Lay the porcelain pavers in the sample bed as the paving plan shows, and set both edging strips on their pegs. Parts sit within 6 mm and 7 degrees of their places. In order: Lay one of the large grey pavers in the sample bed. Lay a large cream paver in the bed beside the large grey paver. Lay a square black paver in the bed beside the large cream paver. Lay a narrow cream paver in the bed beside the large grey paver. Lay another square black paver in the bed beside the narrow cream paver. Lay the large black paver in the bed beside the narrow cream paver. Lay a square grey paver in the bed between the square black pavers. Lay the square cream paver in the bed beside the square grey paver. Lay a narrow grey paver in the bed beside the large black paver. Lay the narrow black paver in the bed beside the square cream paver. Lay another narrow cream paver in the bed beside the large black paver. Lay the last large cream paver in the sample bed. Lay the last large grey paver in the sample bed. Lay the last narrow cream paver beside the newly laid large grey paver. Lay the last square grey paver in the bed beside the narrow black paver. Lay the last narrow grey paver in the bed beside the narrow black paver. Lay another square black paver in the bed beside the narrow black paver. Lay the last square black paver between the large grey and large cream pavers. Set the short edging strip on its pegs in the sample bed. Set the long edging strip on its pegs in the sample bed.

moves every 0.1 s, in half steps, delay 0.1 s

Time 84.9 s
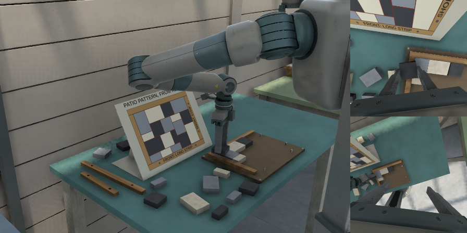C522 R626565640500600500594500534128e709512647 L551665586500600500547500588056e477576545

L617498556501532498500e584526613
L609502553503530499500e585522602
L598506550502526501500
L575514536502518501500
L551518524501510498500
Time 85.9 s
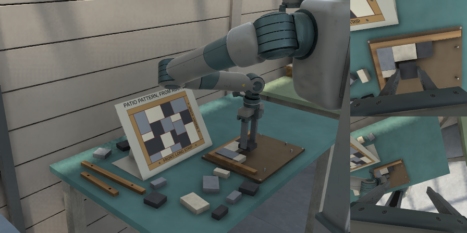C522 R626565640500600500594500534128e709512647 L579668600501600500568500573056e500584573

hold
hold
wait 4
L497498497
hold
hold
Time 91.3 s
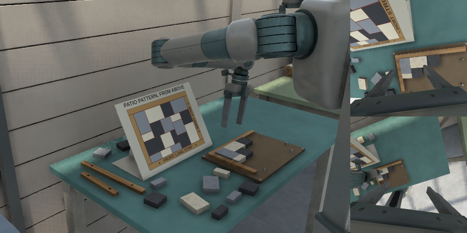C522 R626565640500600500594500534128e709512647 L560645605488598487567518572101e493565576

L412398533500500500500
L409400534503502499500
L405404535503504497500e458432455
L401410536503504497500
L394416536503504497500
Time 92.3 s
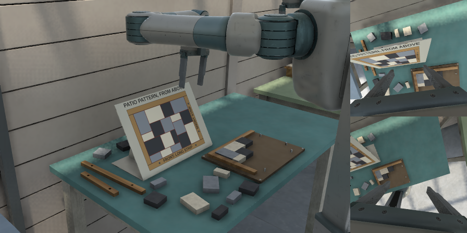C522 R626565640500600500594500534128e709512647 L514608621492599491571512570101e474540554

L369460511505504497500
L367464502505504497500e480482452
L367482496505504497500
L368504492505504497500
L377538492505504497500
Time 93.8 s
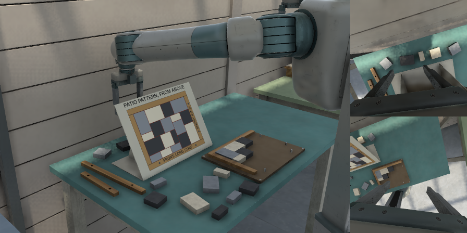C522 R626565640500600500594500534128e709511647 L453643622501600499577500564101e470555541

L494616498
L498592499
L501568498
L503538499
hold
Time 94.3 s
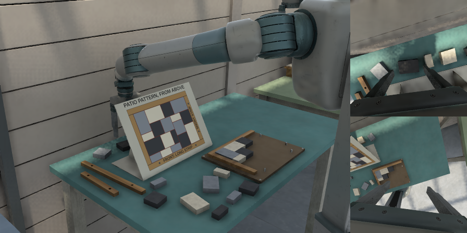C522 R626565640500600500594500534128e709511647 L451667622500600499577500564101e475567546

hold
hold
hold
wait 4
L504494499
hold
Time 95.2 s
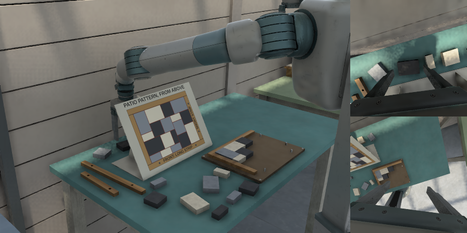C522 R626565640500600500594500534128e709511647 L451669622500600500577500564101e475568547

hold
hold
L503516497500502500500
L506536495500504500500
L506548495
L505544497
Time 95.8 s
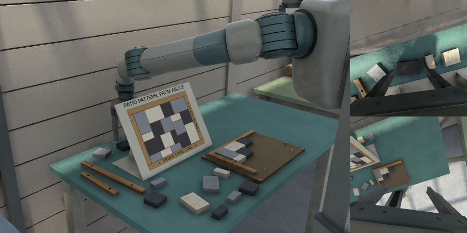C522 R626565640500600500594500534128e709511647 L451671622500600500578500563101e476569548

L503530499
L503518499
L501508496
hold
hold
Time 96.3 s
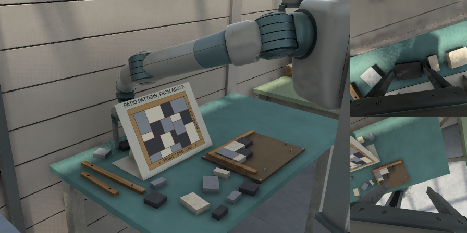C522 R626565640500600500594500534128e709511647 L452678622500600500578500562101e478573550

L503498499502500501460
L504498499500500500460
L503496499500500500460
L504496499500500500490
L503496499502500501490
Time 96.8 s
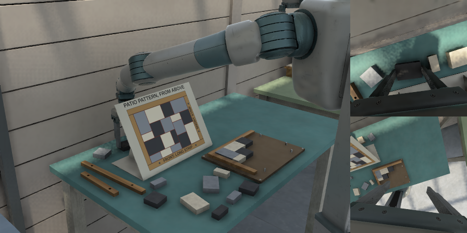C522 R626565640500600500594500534128e709511647 L452679622500600500578500562085e479573550

L503496499500500500490
hold
hold
hold
hold
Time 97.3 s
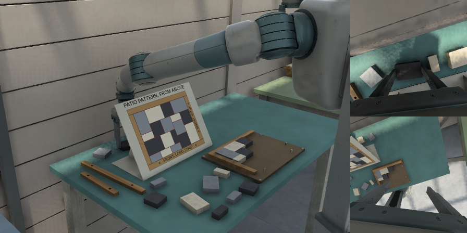C522 R626565640500600500594500534128e709511647 L452679622500600500578500562086e479573550

hold
L503472497
L503444497
L503404499
L505378497500498500500
L507360498
L509356497
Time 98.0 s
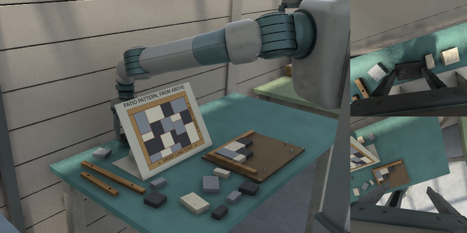C522 R626565640500600500594500534128e709511647 L452666622500600500578500562086e474566545

L510356495500498500500
L512356495
L516356497500496500500
L520356498
L525358495e491438495
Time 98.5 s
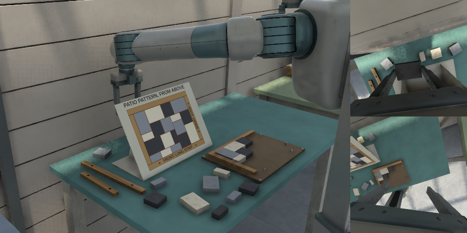C522 R626565640500600500594500534128e709511647 L453637622499600500577500564086e469552538

L531360495499498497500
L538362493
L549364492501496498500
L564372491
L579384487500496500500
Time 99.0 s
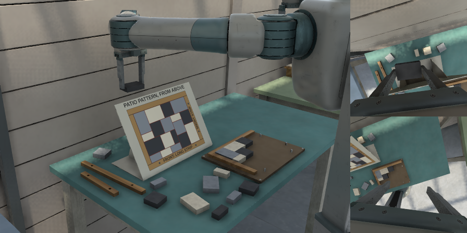C522 R626565640500600500594500534128e709512647 L459608621500600500576500565086e467540535

L599402485
L616422486498498499500
L628446488498498499500
L633472490e507486523
L635506486499498497500e508500528
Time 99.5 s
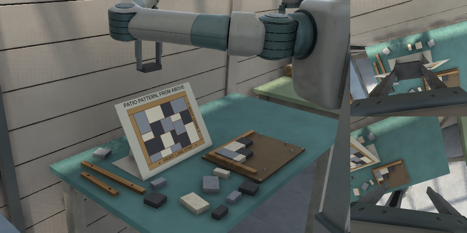C522 R626565640500600500594500534128e709512647 L479589618499600500574500567086e466533534

L632532481499498497500e508510528
L630546474e508518528
L630548466501496498500e508520528
L631544457e510516528
L630544453
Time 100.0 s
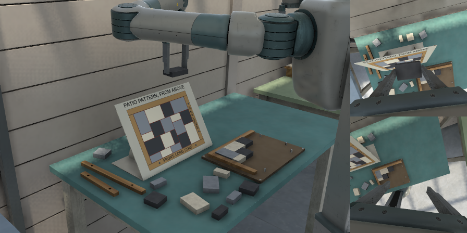C522 R626565640500600500594500534128e709511647 L506594614500600500573500568086e468534538

L627546450499498497500
L625548449
L623556451498498499500
L618564451498498499500
L611572453
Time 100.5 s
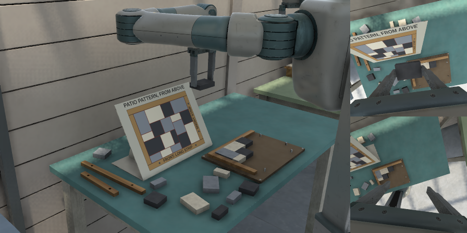C522 R626565640500600500594500534128e709512647 L532604604500600500572500569086e470539546

L604580455501496498500
L599588458
L593594458e539568556
L589600459500498500500e543576556
L584602461e549584551
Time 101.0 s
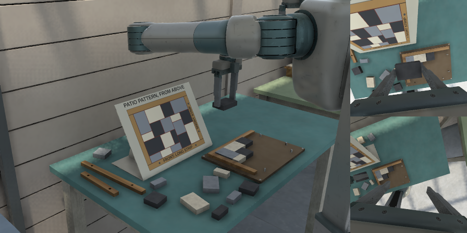C522 R626565640500600500594500534128e709512647 L554622595500600500570500571086e478551559

L579606462498498499500e551590543
L577608463e554594536
L574610465501496498500e556596528
L572610464e559598521
L567606467e555592513
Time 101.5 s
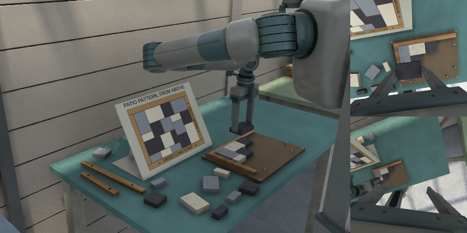C522 R626565640500600500594500534128e709511647 L571645588500600499569501572086e489570568

L557598472500498500500e550582507
L543580478e539564502
L528560486e526544498
L513534492
hold
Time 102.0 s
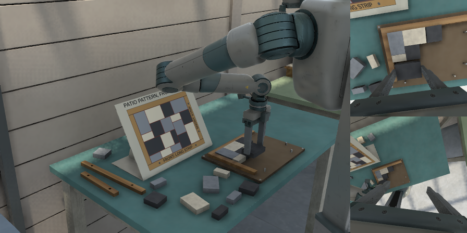C522 R626565640500600500594500534128e709512647 L582665583500600500568500573086e499587570

hold
hold
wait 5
L499498497
hold
hold
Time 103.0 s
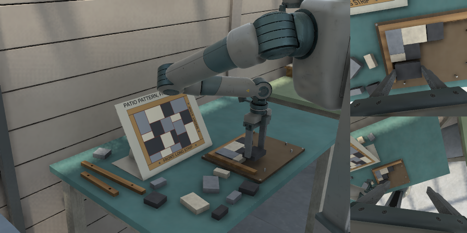C522 R626565640500600500594500534128e709511647 L582668582500600500568500573086e500588570

L499512497
L497526497499498497500
L496536499
L494534500
L496526501
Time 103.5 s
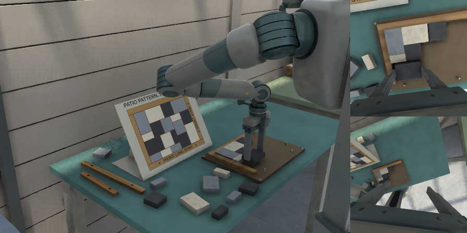C522 R626565640500600500594500534128e709511647 L582671582501600499568500574086e499590568

L498518499
L501510498
hold
hold
hold
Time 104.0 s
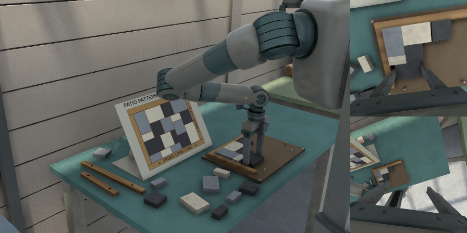C522 R626565640500600500594500534128e709511647 L581675583501600499567500574086e499592566

L501500498500500500510
L501500498500500500505
hold
hold
L501496498496500505500
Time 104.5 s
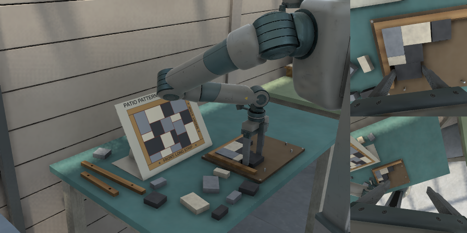C522 R626565640500600500594500534128e709512647 L581676583501600499567500574091e500592566

L501488498487502515500e534488546
L497484495483502520500
L492486487
L483492480493500508500
L480498477
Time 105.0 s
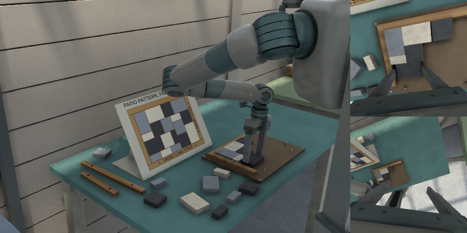C522 R626565640500600500594500534128e709512647 L581674582492599492568511573091e505590573

L481498479
hold
hold
hold
L501500498
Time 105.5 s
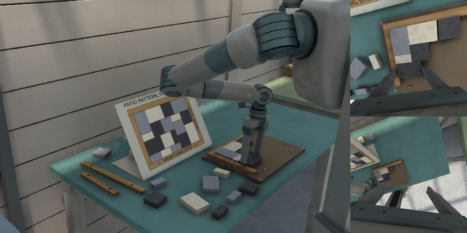C522 R626565640500600500594500534128e709512647 L578674579491599491567512573091e502590571

hold
hold
hold
L502476501
L501454503
L483444495
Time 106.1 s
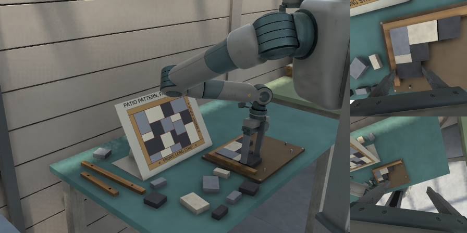C522 R626565640500600500594500534128e709512647 L578673579491599491567513573091e502590571

L456452480500500500482e454460479
L420468460e425456445
L395478446e407454416
L378486434e396450392
L374490433500498500500e397448375
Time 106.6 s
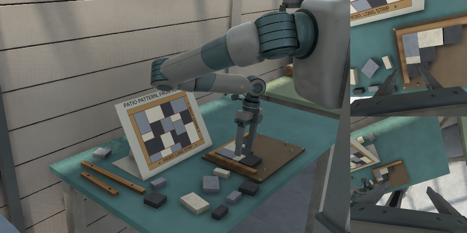C522 R626565640500600500594500534128e709511647 L568664575491599491568513573073e492582565

L372490432501494498500e404440360
L374490435501492498500e411436350
L374490435503490499500e422430343
L376490436503488499500
L374490435503488499500
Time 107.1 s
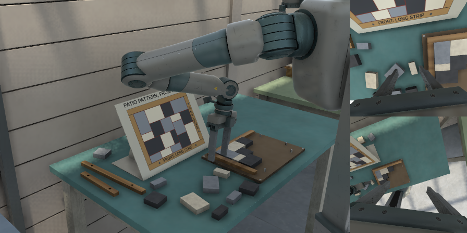C522 R626565640500600500594500534128e709512647 L540662561493599491565511575073e471570535

L373488437503488499500
L373488439503488499500
L373488439503488499500
L372490441503488499500
L372488441503488499500
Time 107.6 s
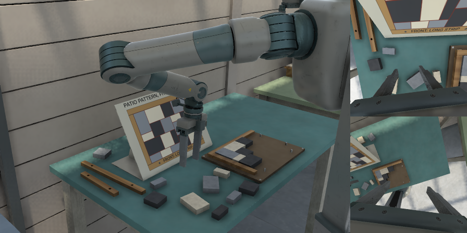C522 R626565639500600500594500534128e709512647 L513660548496600493558508581073e464555499

L371488443504488499500
L373488443504488499500
L370488446504490501500
L368488454502490501500
L364490465502490501500
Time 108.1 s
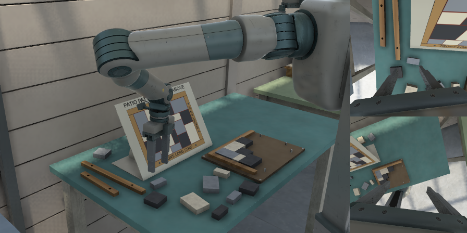C522 R626565639500600500594500534128e709512647 L486659536498600495551506586073e467543472

L364492480503488499500
L362494498504488499500
L364494514504488499500
L368496534504488501500
L373498550504488501500
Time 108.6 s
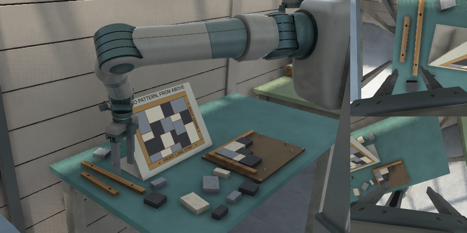C522 R626565640500600500594500534128e709512647 L456657533499600497544503590073e469540467

L380500567504488501500
L385502579502490501500e473530600
L394502590502490501500
L401504601502492501500
L414506611
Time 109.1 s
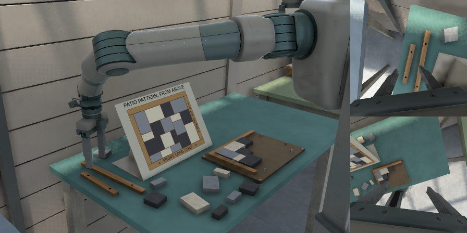C522 R626565640500600500594500534128e709512647 L430658547501600499536501593073e465546483

L429512618
L453516628
L475522633
L505526636
L530528631
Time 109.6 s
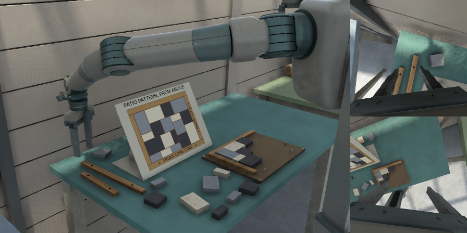C522 R626565640500600500594500534128e709512647 L415661572502600500534499594073e464555513

L550528621
L559526605
L554522580
L543518558
L526510531
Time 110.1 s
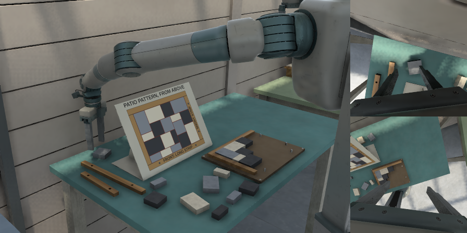C522 R626565640500600500594500534128e709512647 L424667597501600500534500594073e469562535

L513504512
Le506496514
hold
hold
hold
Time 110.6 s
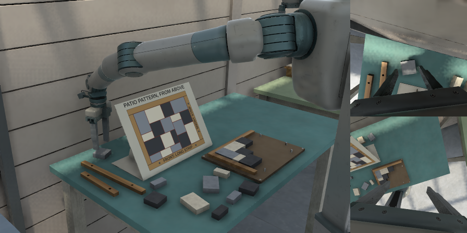C522 R626565639500600500594500534128e709511647 L426669601500600500534500594073e471562539

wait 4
L505496497
L505494497
hold
hold
L505496497
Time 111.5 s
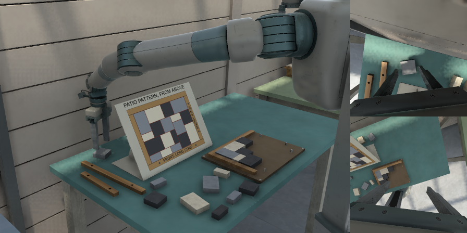C522 R626565640500600500594500534128e709512647 L427669601500600500534500594073e470562539

hold
hold
L503518499
L503538499
L504550499
L503544499
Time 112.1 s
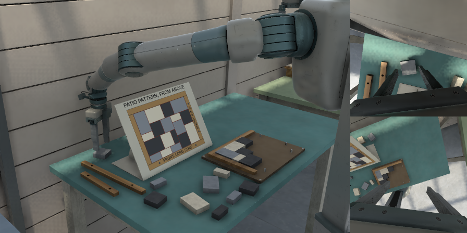C522 R626565639500600500594500534128e709512647 L427672601501600500534500594073e471564540

L504530499
L503518497
L504506499
hold
L503498497
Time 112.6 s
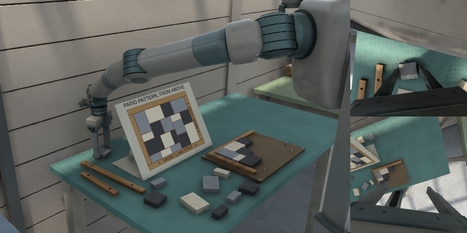C522 R626565640500600500594500534128e709512647 L427679601501600500534500594073e474569543

hold
L503496497499500502460
L503496499499500502460
L503496499500500500460
L503496499502500501490
